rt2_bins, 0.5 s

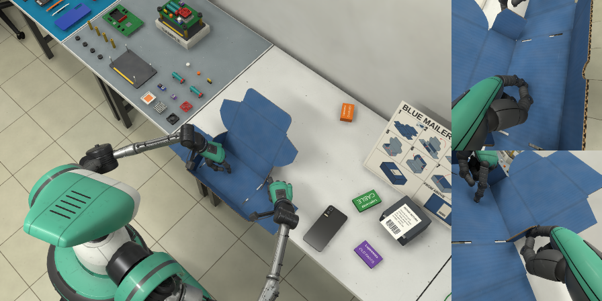R 581 -188 44, 17 20 -96, 65 72 27, 0, tips 33 78 95, 28 109 122, 5 41 64, -10 38 59, -22 38 54. L 521 66 22, -11 12 -99, -65 75 16, 0, tips 33 -78 95, 28 -108 122, 5 -40 64, -10 -37 59, -22 -38 54. Base. Camera 21 -651 1699, 30 38 -87, 69 -72 -7

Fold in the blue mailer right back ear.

0 126 179 118 117 136 51 255 128 128 128 129 129 127 128 128 128 128 128 128 128 128 128 128 128 128 128 128 128 255 128 128 128 129 127 127 128 128 128 128 128 128 128 128 128 128 128 128
